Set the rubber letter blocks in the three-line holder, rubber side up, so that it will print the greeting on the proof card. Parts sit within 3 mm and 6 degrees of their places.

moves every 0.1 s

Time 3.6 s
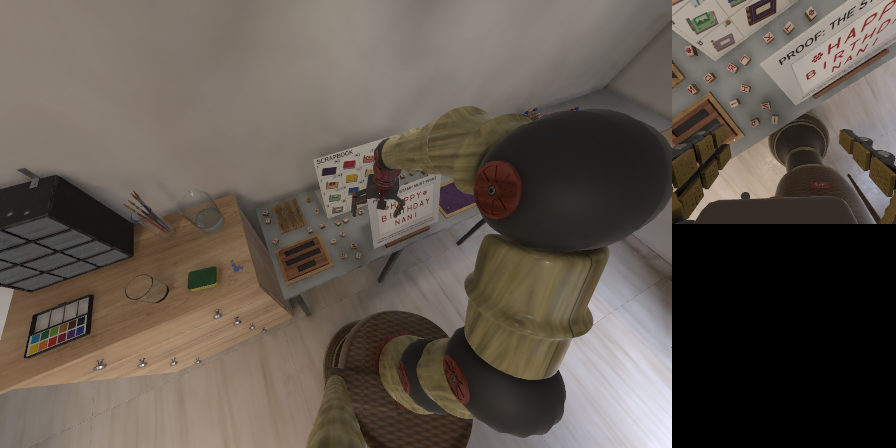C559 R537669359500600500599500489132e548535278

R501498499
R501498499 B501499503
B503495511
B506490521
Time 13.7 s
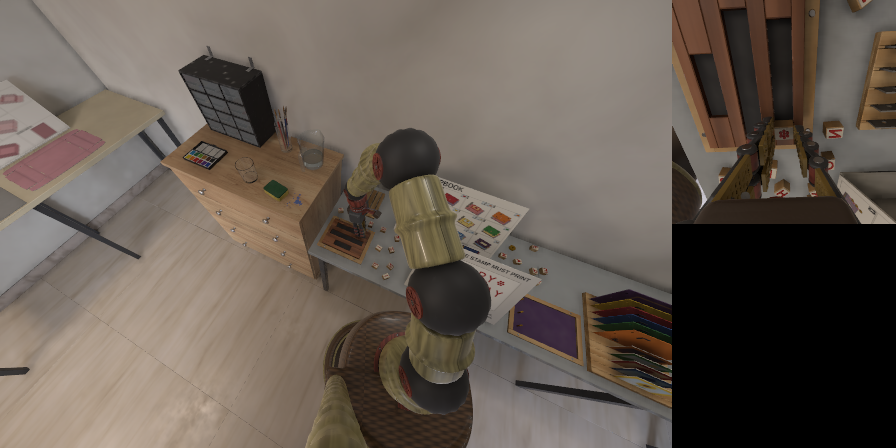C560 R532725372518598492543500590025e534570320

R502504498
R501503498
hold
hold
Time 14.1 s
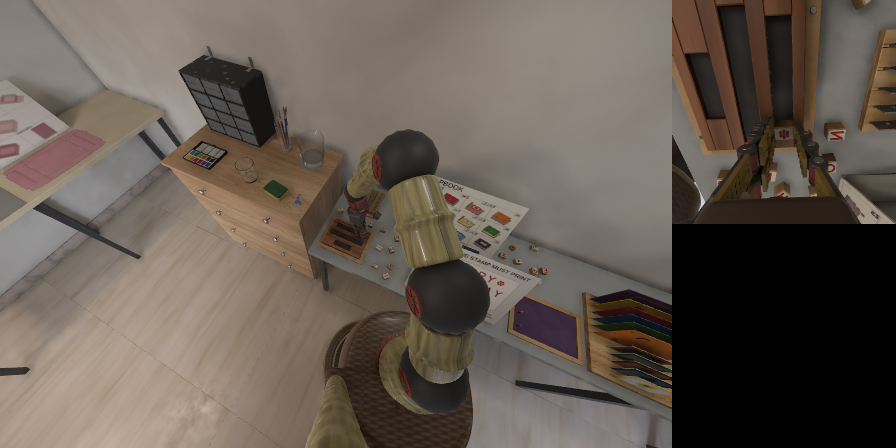C560 R533727372518598492543499590025e534571321

R501500499500500501510
R501500499500500501506
hold
hold
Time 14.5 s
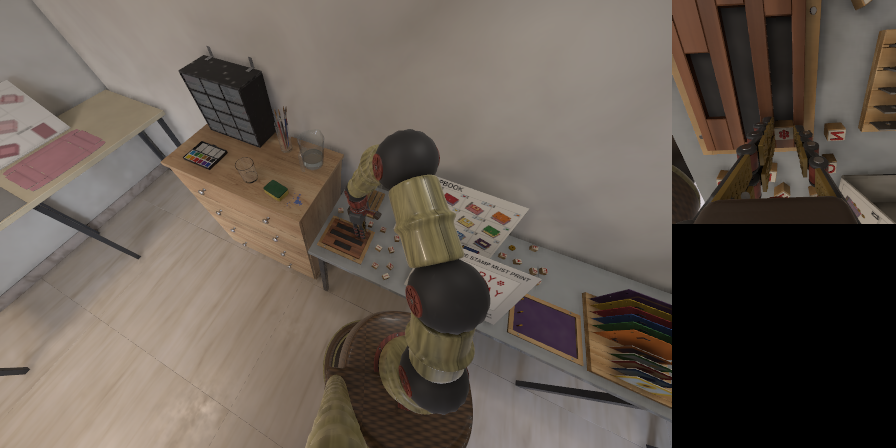C560 R533727372517598492543500590026e534571321

hold
hold
R501495498
R501487498
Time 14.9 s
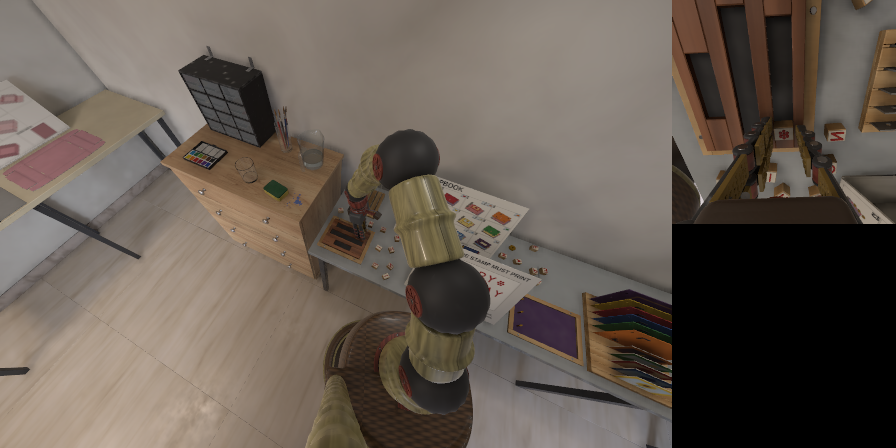C560 R533727372517598492543500590031e535571321

R499480502500502500507
R495477508501507501500
R488480518502514502500
R481486529502523504500
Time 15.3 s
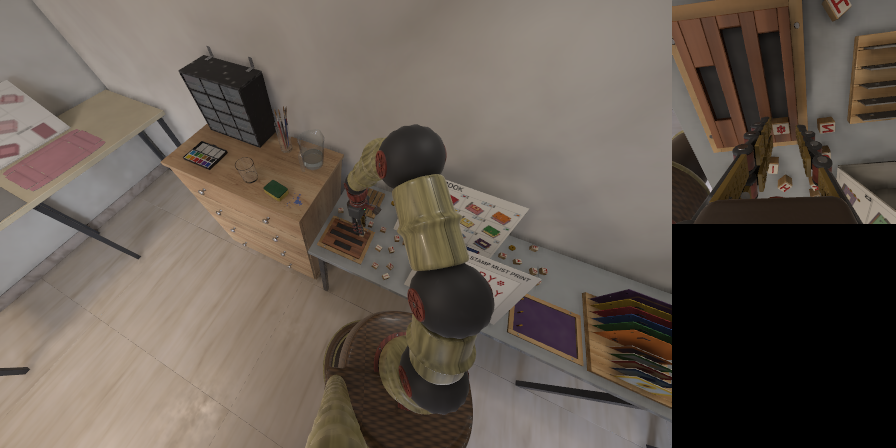C559 R530719376515599492552499585032e535567319

R476492537503529505500
R473495542505532505500
R472496542505534505500
R472497542506534504500
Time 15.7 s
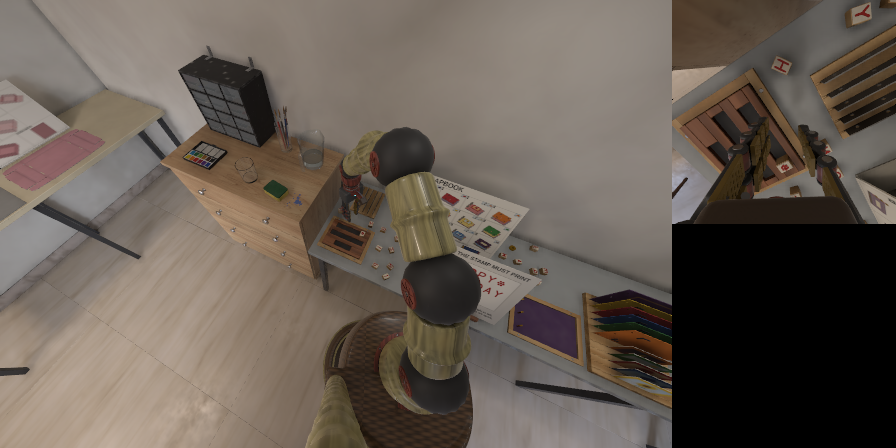C560 R519717392505600493584500554038e533573324

R475501539507531503500
R479508532506526503500
R486513522504518502500
R493515512503510501500
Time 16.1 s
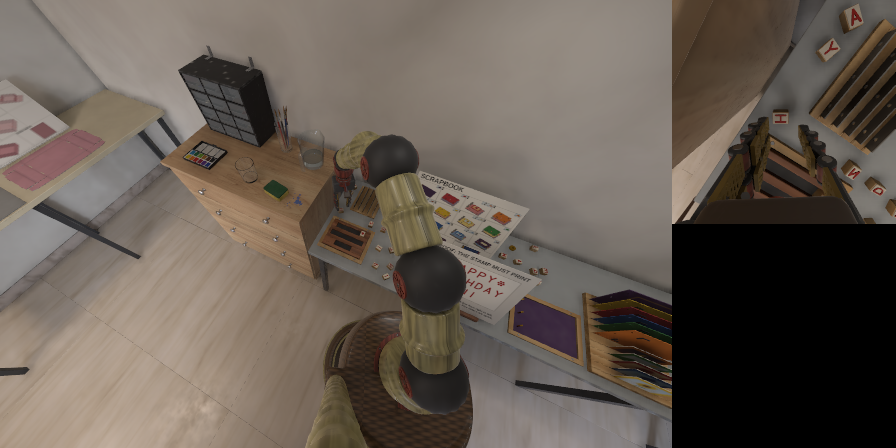C560 R510720406500600498598500519038e530581330

R498512503
R501506498
R501500498
hold
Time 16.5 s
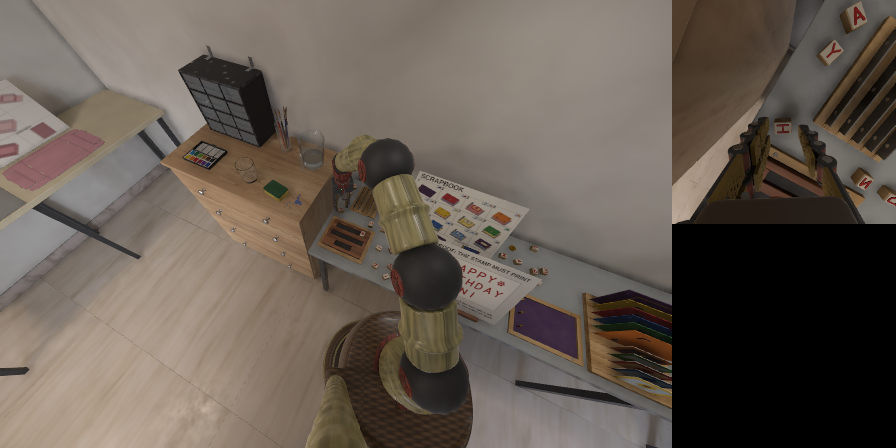C560 R509724407500600500599500516038e530584331

hold
R500501498
R499504497
R500507497
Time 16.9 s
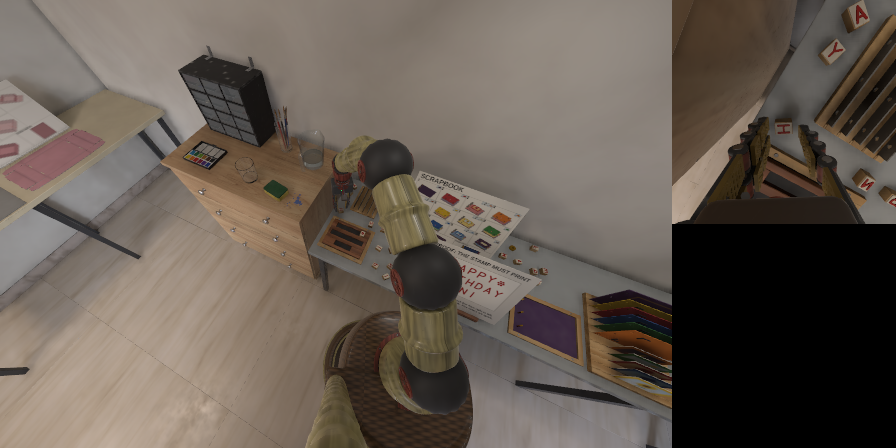C560 R509725407500600500599500516038e529585331

R501508498
R501508499
R501507499
R500505499
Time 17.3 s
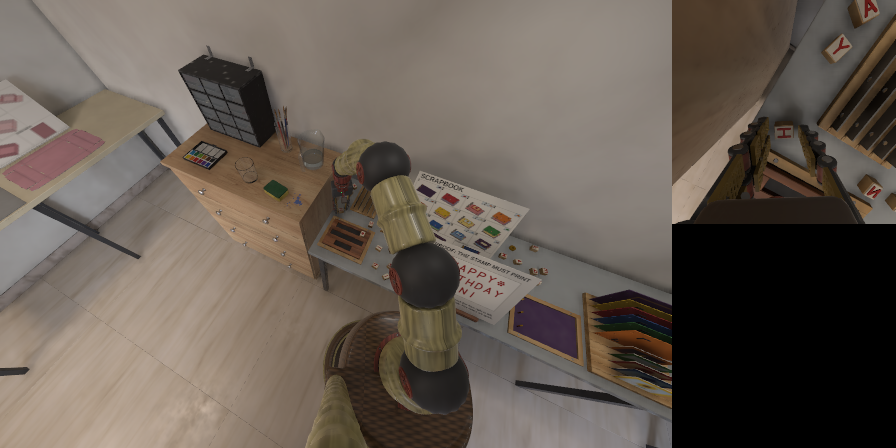C560 R509729407500600500599500516038e529587332

R500502499501500500482
hold
R501498498
hold
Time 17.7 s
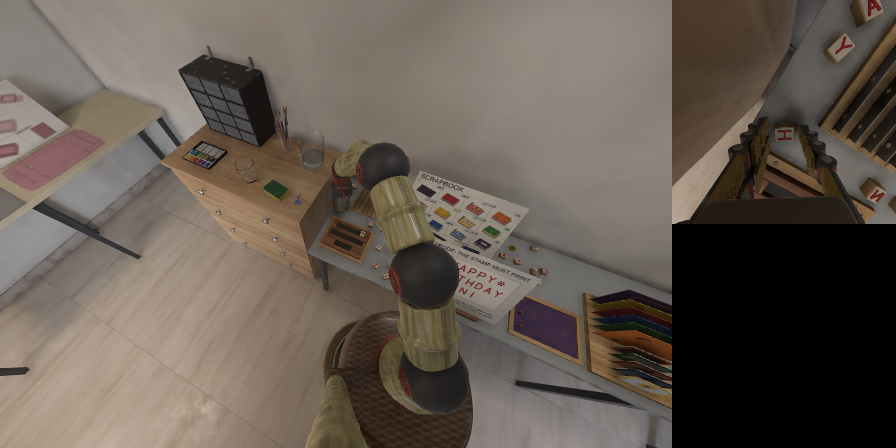C560 R508730407500600501599500516037e529588332

hold
hold
hold
hold
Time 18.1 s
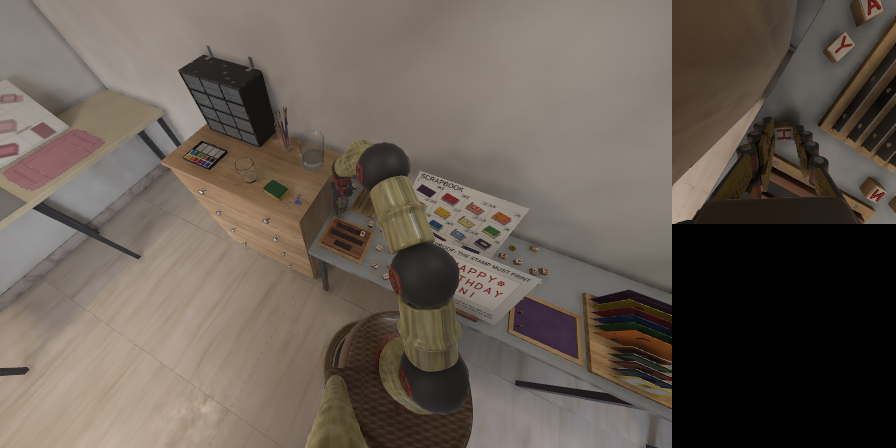C560 R508730406500600501599500516025e529588332

R501497499
R501491499
R502483498500499500500
R505478492500495500500
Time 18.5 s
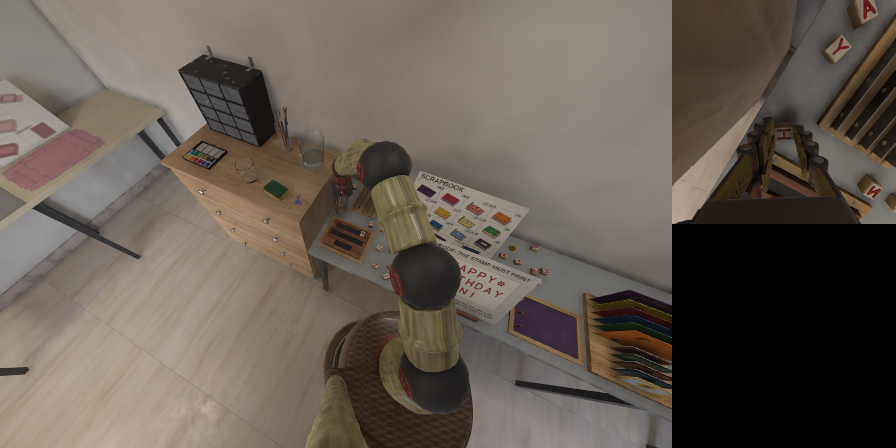C560 R509727406500600501599500516025e529585331

R509477485500489500500
R516479474500480500500
R521482465499472500500
R525485460499468500500
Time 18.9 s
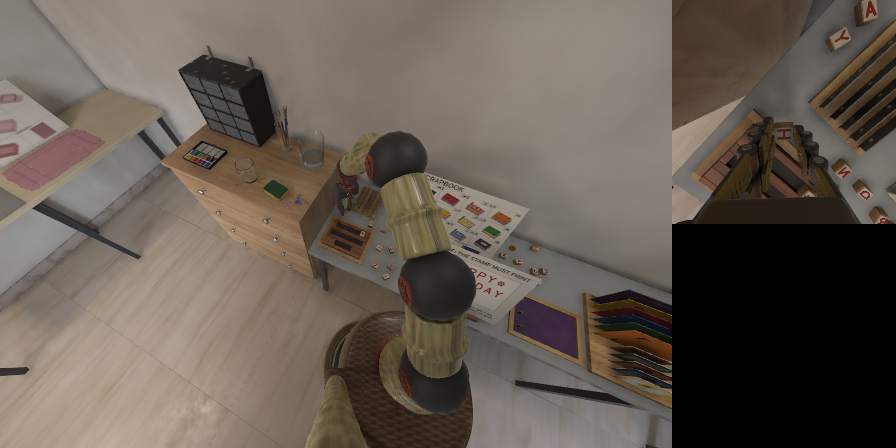C560 R515719397500600501591500542025e533574324

R526487459499466500500
R525490458499466499500
R524493460499468499500
R520500467499474500500
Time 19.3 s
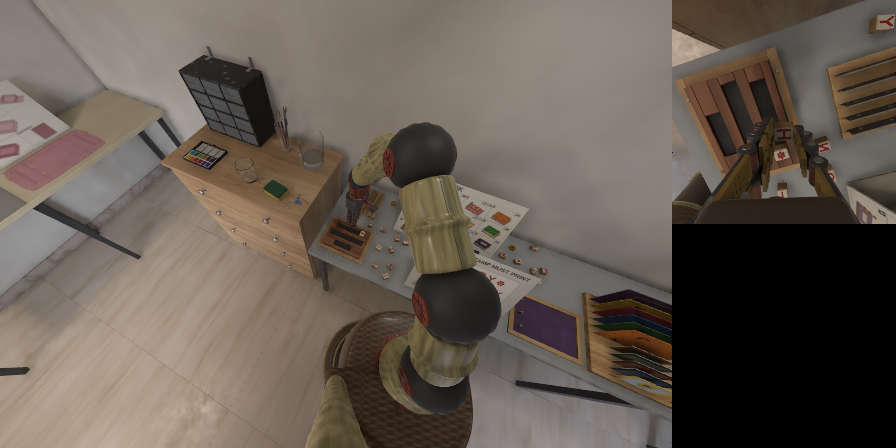C560 R523716382500600501565500576025e538564316

R515507476499481500500
R509513486499489499500
R504513495500495500500
R501508498
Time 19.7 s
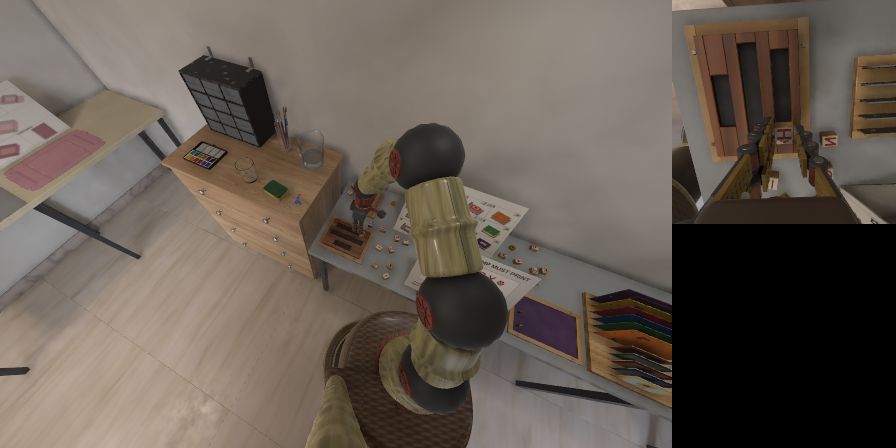C560 R529720374500600500544500590025e540565316

hold
hold
hold
hold
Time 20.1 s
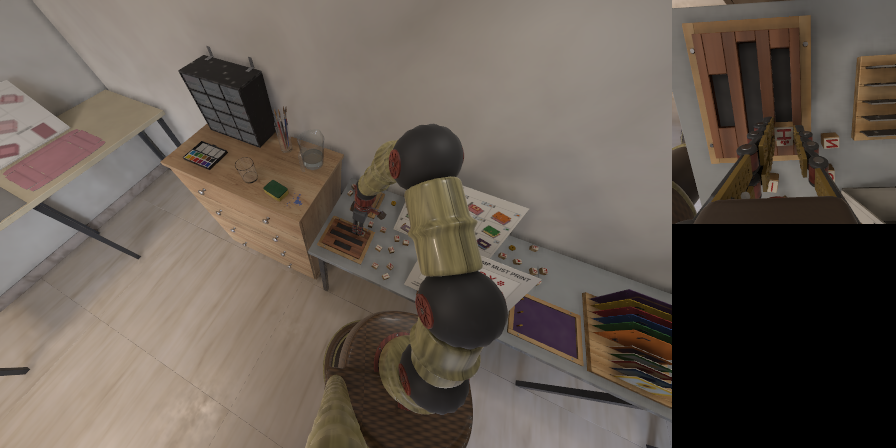C560 R529721374499600500544500590025e540565316

R500499499
R500499499500499499500
R500500498
R501502498
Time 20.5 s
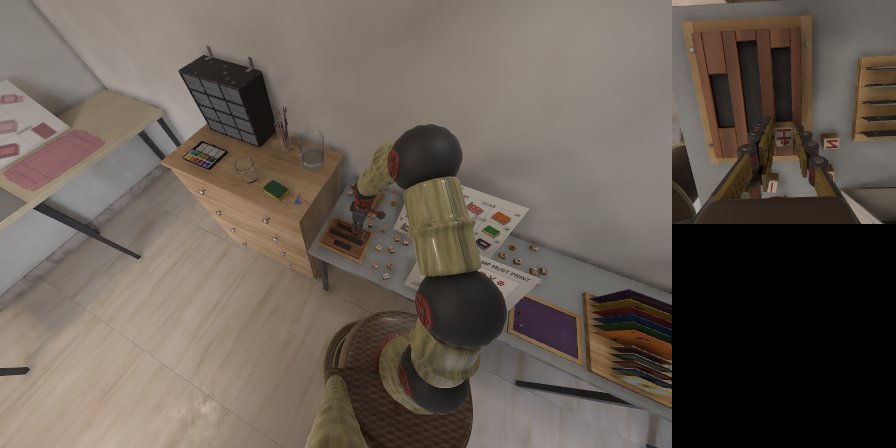C560 R529721374500600500543500590025e539565316

R501504498
R501505499
R501505500
R501504499
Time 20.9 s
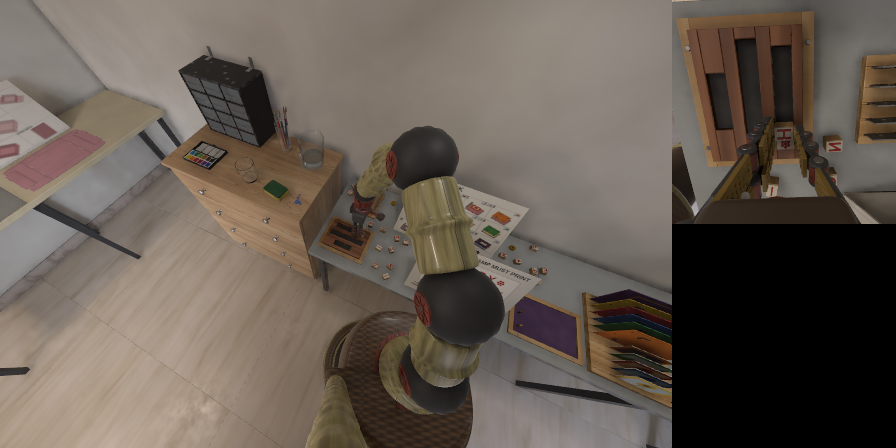C560 R529724374500600500543500590025e539567317

R501503499501500500500
R501503499
R501504499
R502505498
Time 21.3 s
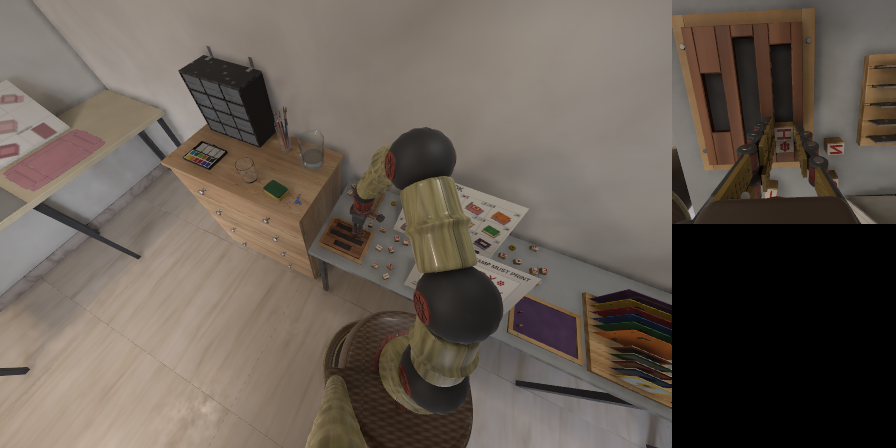C560 R529726374501600500543499590025e539568318

R502503499
hold
R501500498
hold
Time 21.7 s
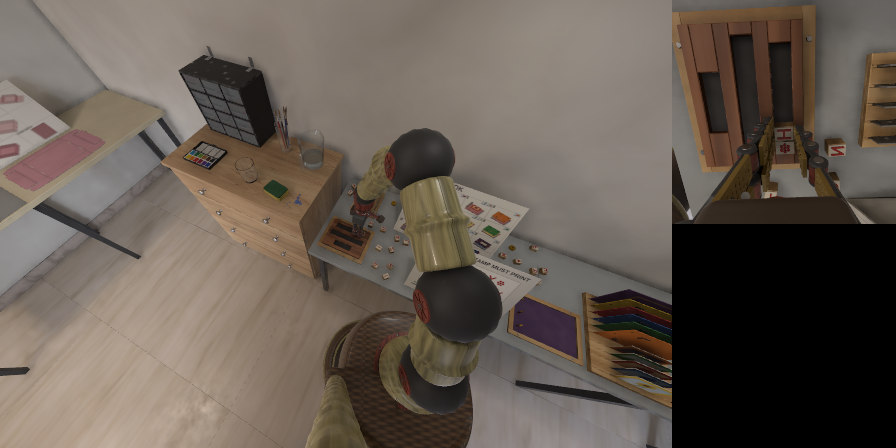C560 R529727374500600501543499590025e539569319

hold
R501500498500500500510
R501500498500500500506
hold
hold
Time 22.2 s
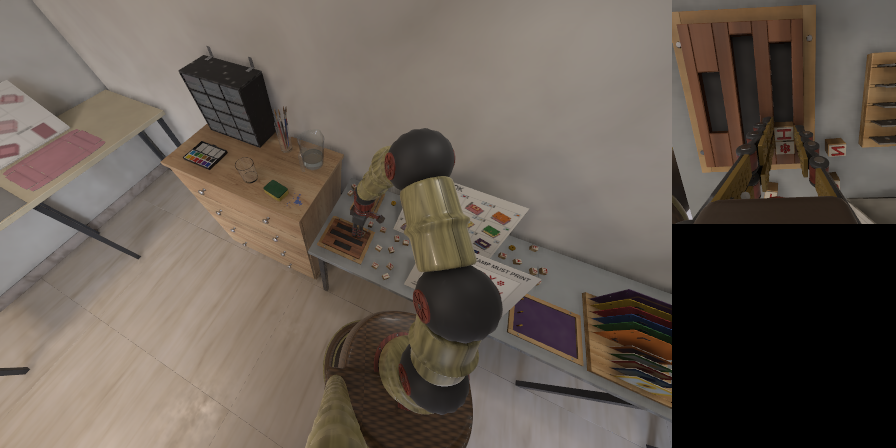C560 R529728373500600501543499590029e539569319

hold
hold
R501495499
R501489499
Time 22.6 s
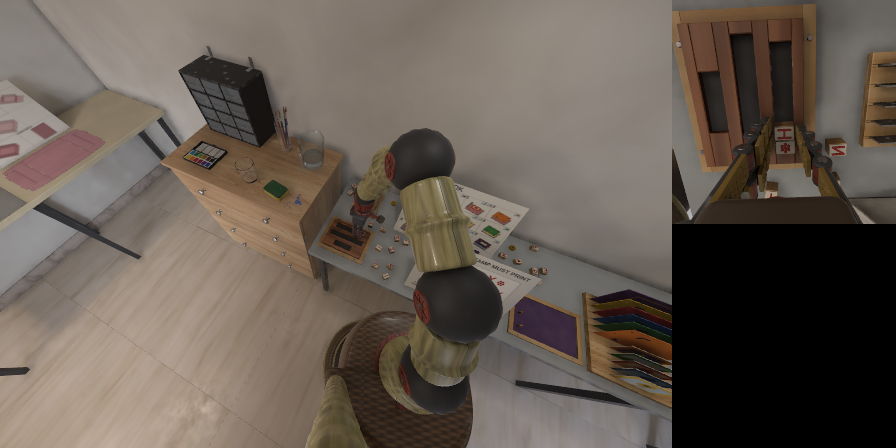C560 R529727373500600501543499590031e539569318

R501483501500501500507
R500482506500505500500
R500483514500512500500
R500486525499521500500
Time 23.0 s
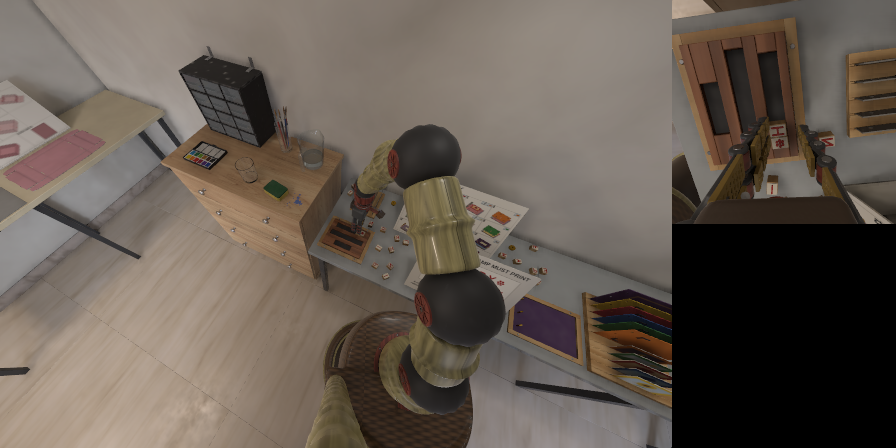C559 R529720378500600501554499584038e540566317

R500488535500529500500
R500491541500534500500
R500494543500537500500
R500496544500538500500
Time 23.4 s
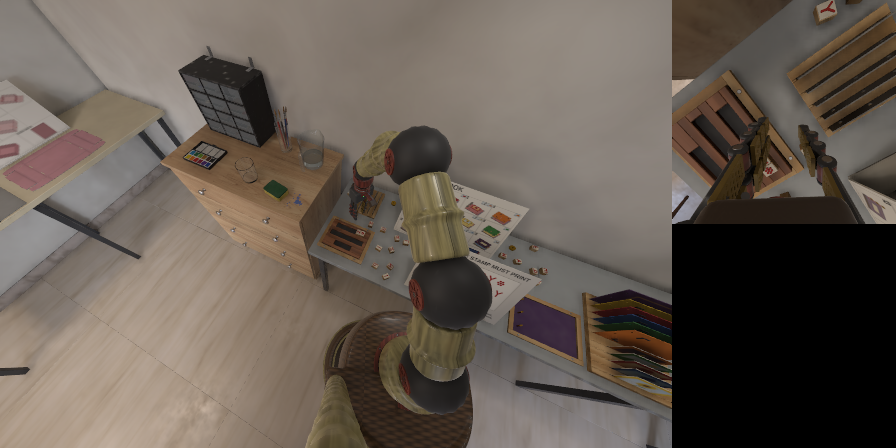C560 R528718395501600499588500548038e540571323

R501497544501538500500
R501498543501537500500
R500497543501537500500
R500497544501538500500
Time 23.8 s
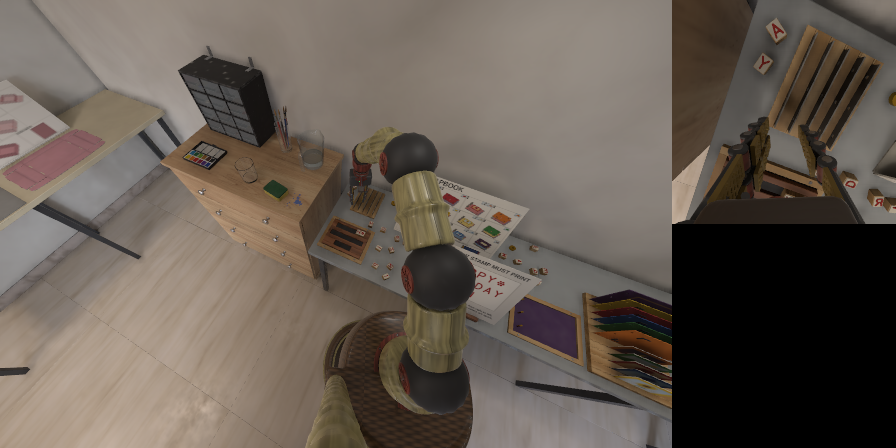C560 R528717414500600499600500494038e540581331

R500498544501538500500
R500499544501538500500
R500499544501537500500
R500501543502536499500
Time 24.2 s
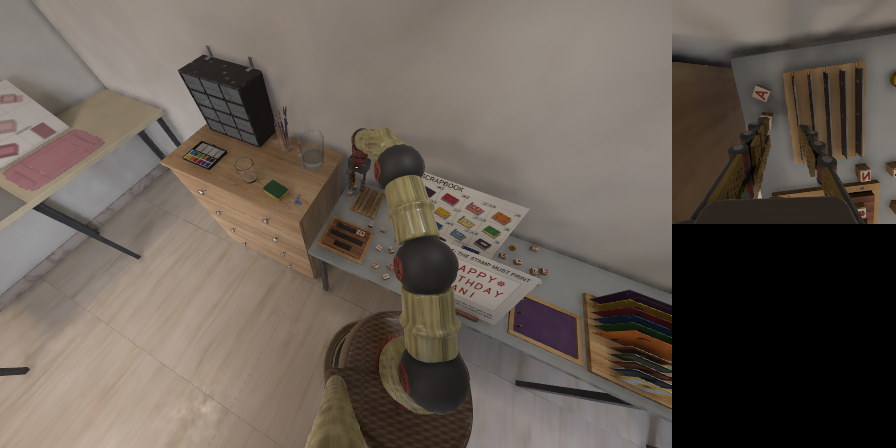C560 R528717433500600498582499443038e540596340

R500505539502534499500
R500509531501528500500
R501511522501520500500
R501512510502511500500
